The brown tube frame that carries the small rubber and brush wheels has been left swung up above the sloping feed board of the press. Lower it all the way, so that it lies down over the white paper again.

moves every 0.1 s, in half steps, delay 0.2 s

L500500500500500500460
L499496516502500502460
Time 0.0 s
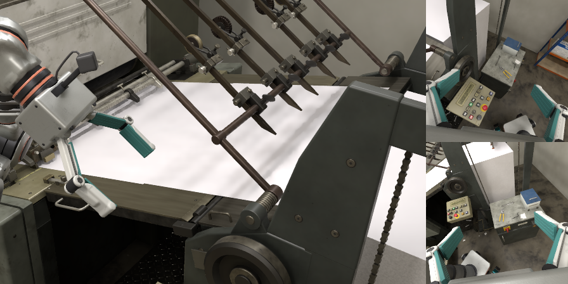C532 R501621249548557566580503440144e467661171 L477621413572566481475500403144e407644473

L497490540506502506460
L493482576511504511460
L491478604517506515464
L490474624521506519500
L490472632523508521500
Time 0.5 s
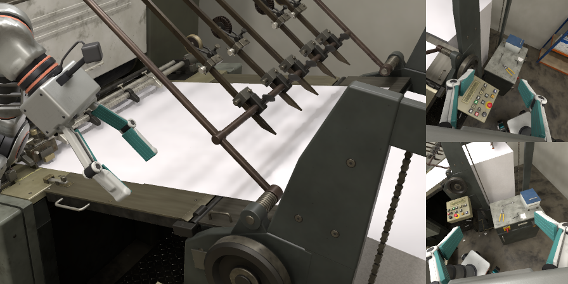C532 R501621249548557566580503440144e467661171 L476620420570570482473502404085e405643473

L489472634525508522500
L489474636527508524500
L491474636529508524500
L491476638530508526500
L493478638532508526500
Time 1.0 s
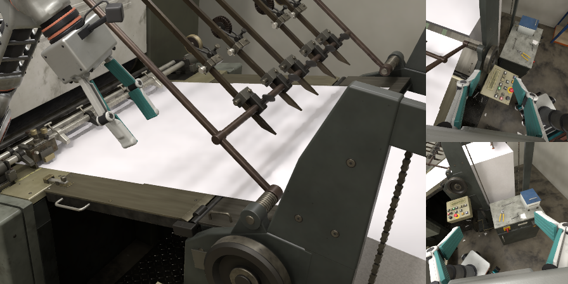C532 R501621249548557566580503440144e466661171 L475614447557582490466513407072e398635471

L493480640534508528500
L493482638536508530500
L493484636538508530500
L494486628540510533500
L496490618540510533500
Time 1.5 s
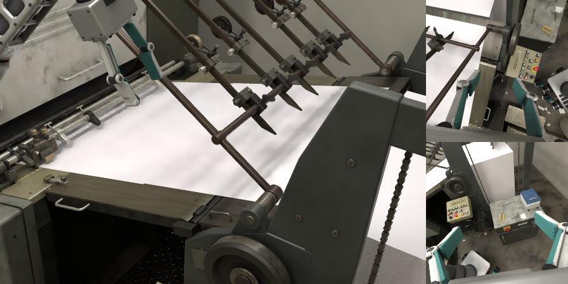C532 R501621249548557566580503439144e466661171 L474611475540592505455524414072e395618462

L499494604540510533500
L502500592540510533500
L505506578538512532500
L508508565536510530500
L509510551530508526500
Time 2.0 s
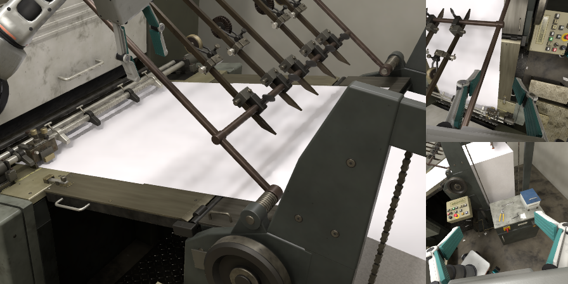C532 R501621249548557566580503439144e467661171 L474610497520594527442534426072e407606449

L508510535525506520500
L505506522515506513500
hold
hold
hold
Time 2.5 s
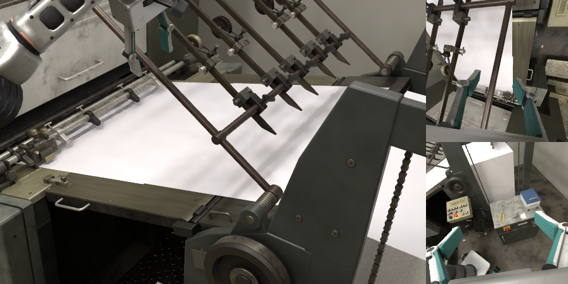C532 R501621249548557566580503440144e467661171 L475611505508590542433536435072e413606446

hold
L501522514507494508500
L502544526515490517500
L506562536519488523500
L506562538519488523475
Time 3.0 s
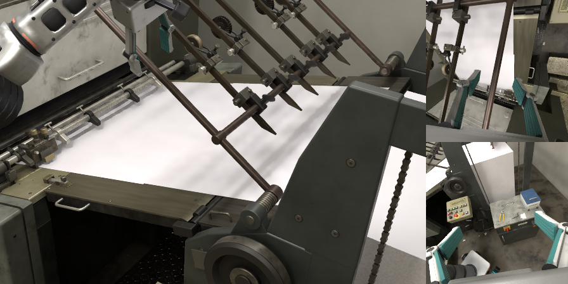C532 R501621248548557566580503440144e466661171 L475613507505589545433536436072e413607446

L502552532513490517500
L498540526509494511500
L497524516
hold
L500504502
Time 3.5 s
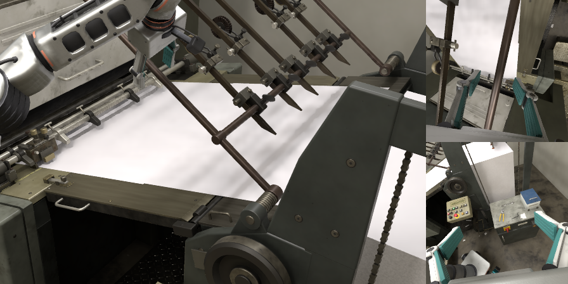C532 R501621249548557566580503440144e467661171 L476624513491584554433534435072e414611450

L500500500500500498460
L500500500500500498460
L500500500500500500471
hold
hold
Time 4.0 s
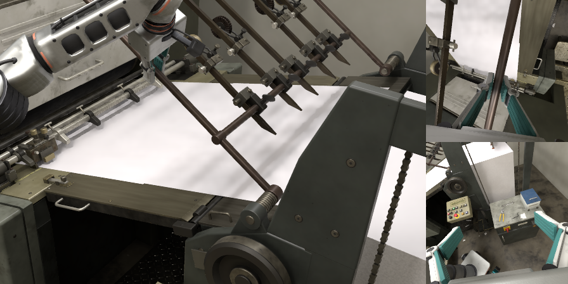C532 R501621249548557566580503440144e467661171 L476625514491584554433535435015e413612452

hold
L494512504496500496500
L488528507495500492500
L475554514489500483500
L463584522483500477500
L452616529478498471500
L450636531474496468500
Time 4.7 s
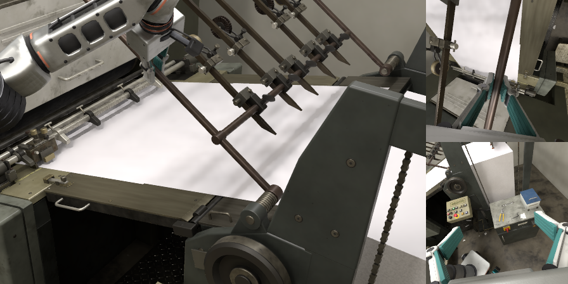C532 R502621248548557566580503440144e466661171 L476625514494584554433537435015e410613454

L454642527474496468500
L463642522474496470500
L471642518474498470500e424644565
L477644513474498470500e432650554
L483646509474498470500
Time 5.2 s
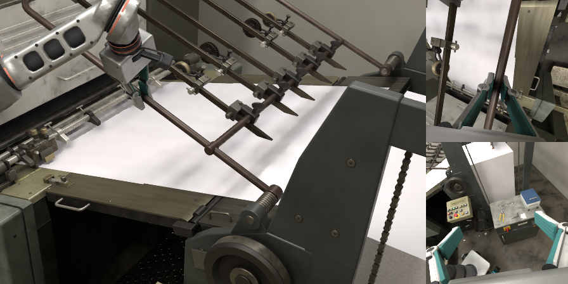C532 R501621248548557566580503440144e466661171 L468645519514589542442542431015e390631470

L490646505474498470500
L496646502474498470500
L502644498476500470500
L508638495476500472500
L513628491477500477500
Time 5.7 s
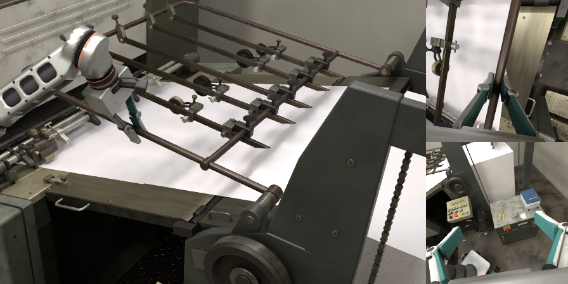C532 R501621248548557566580503440144e467661171 L465669521535589529452544424015e377659478

L515608489481500481500
L515590489485500485500
L513570491489500489500
L510554493490500493500
L508544493
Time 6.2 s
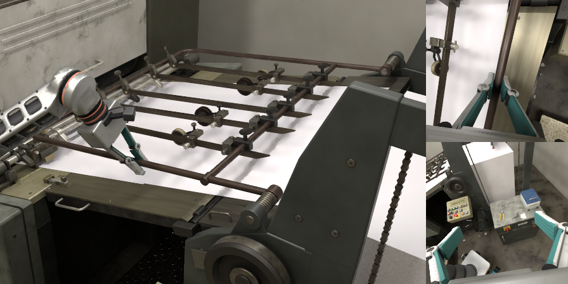C532 R501621248548557566580503440144e467661171 L467690519552584517460542419015e367677478

L508536495494500500500
L506532494496500500500
L506530496496500500500
L506528496
L506526496496500500500
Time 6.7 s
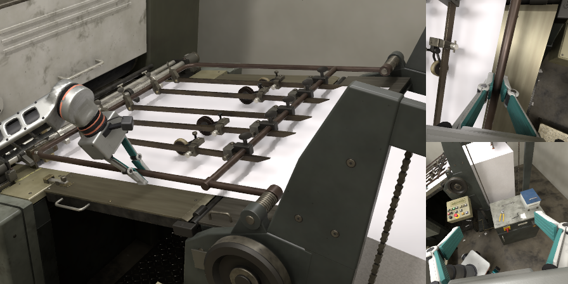C532 R501621248548557566580503440144e467661171 L468696519556582514462541417015e364681477

L506526496
L506526496
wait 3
L502516498496500502540
L500504498496500502540
L496496498496500502540
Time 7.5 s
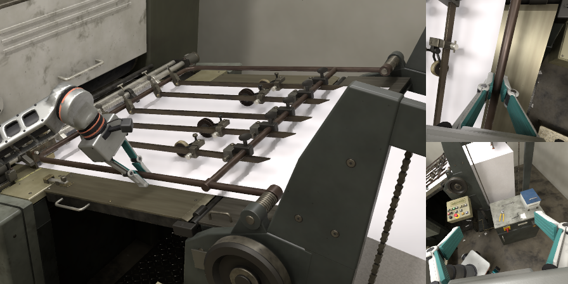C532 R500621248548557566580503440144e467661171 L468697518557581514462541417015e364682476

L488484497498498500540
L474464494498498500540
L459440489498500500540
L445422484500500500532
L433410478
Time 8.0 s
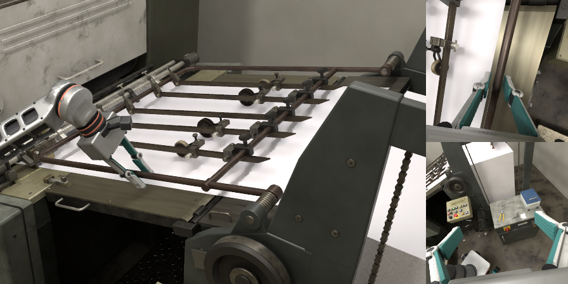C532 R501621249548557566580503440144e467661171 L467695518557581513462540416041e363682476

L426408467
L424414459
L433434456e492500497
L447454459498500502500e494504498
L466474470
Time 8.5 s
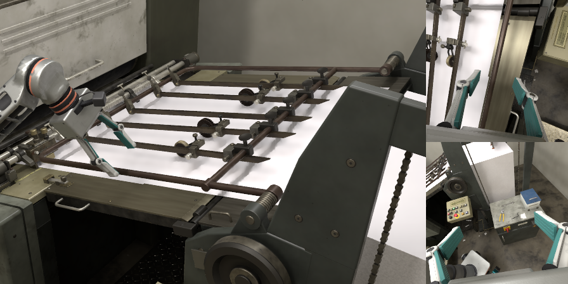C532 R501621249548557566580503440144e467661171 L454678513557581513463540416072e360681476

hold
hold
hold
hold
L500500500
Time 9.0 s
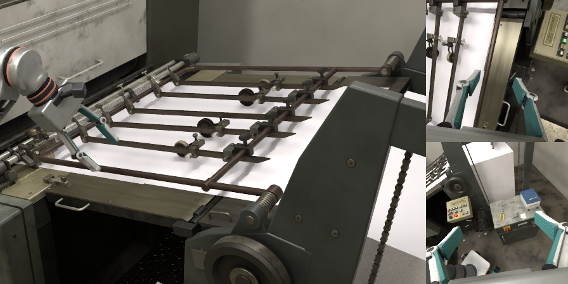C532 R501621249548557566580503440144e467661171 L446672508557581513463539416072e359682475

hold
hold
hold
hold
hold
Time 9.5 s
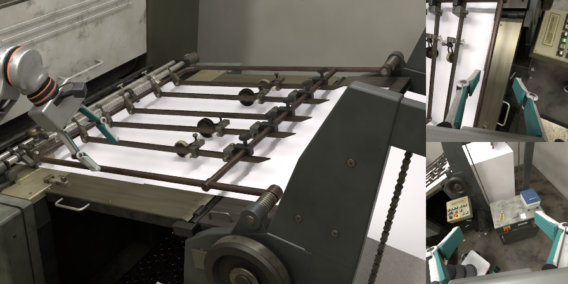C532 R501621249548557566580503440144e467661171 L446672508557581513462539416072e359682475

hold
hold
hold
hold
hold
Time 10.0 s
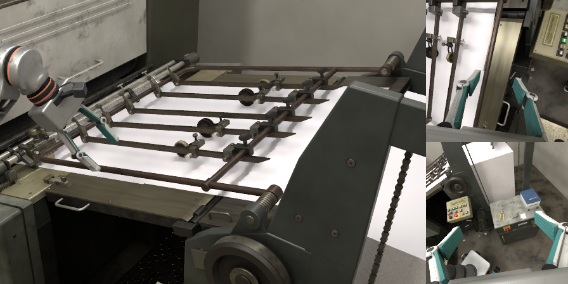C532 R501621249548557566580503440144e467661171 L446672508557581512462539416072e359682475

done
